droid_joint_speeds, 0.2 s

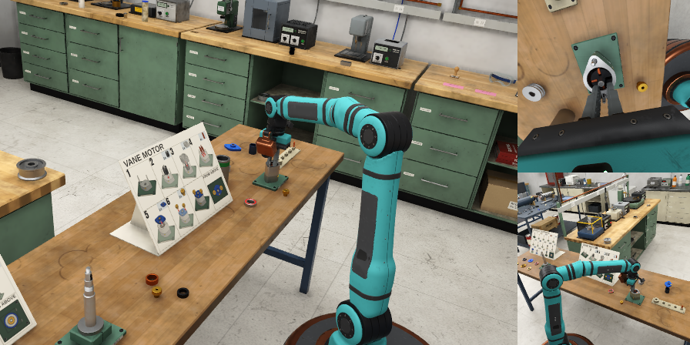R joints 50 4 102 0 74 -125, 462 -481 93, -1 0 -100, -97 26 1, 13. Camera 267 1308 924, 12 -89 -44, -98 -18 11

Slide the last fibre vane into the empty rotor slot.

[0.00, 0.00, 0.00, 0.00, 0.00, 0.00, 0.88]
